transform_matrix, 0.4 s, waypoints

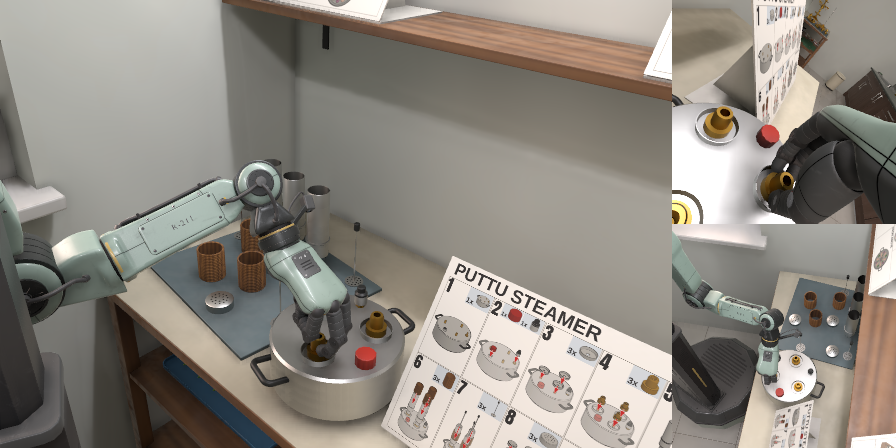R 32 -481 135, 0 1 -100, -92 -40 0, 19, tips 17 37 149, 31 76 150, 8 75 149, -13 51 67. Base. Camera -641 -213 752, 80 -35 -49, -38 -92 3
matrix: 0.399 -0.917 -0.004 0.032 -0.917 -0.399 0.007 -0.481 -0.008 0.001 -1.000 0.135; gripper: 0.019; thumb: 0.017 0.037 0.149; index: 0.031 0.076 0.150; middle: 0.008 0.075 0.149; ring: -0.013 0.051 0.067
base: 0.000 0.000 0.000

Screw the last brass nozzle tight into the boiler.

matrix: 0.830 -0.558 0.004 0.033 -0.558 -0.830 0.001 -0.481 0.003 -0.002 -1.000 0.135; gripper: 0.023; thumb: 0.017 0.036 0.148; index: 0.031 0.079 0.150; middle: 0.008 0.076 0.148; ring: -0.013 0.051 0.068
base: 0.000 0.000 -0.001
